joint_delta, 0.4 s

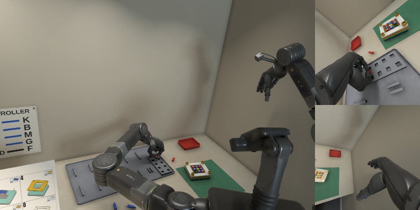R joints 148 8 -78 42 -94 106 -145, 545 -85 1294, 0 0 -100, 100 -1 0, 96, tips 15 -12 123, 21 106 124, 4 106 125, -13 107 122, -28 104 102. L joints 92 65 -76 81 109 -61 -38, 588 354 843, 5 -4 -100, -67 74 -7, 0, tips 18 -38 106, 20 -53 108, 6 -45 65, -10 -42 57, -21 -41 52. Torso joints 162. Base. Camera -459 280 1599, 92 9 -39, 14 -99 10

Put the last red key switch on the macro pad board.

R500499500499500500500500 L537473486608476499586500t501497498i500503498m500500500r500500500l500500500 B500500500
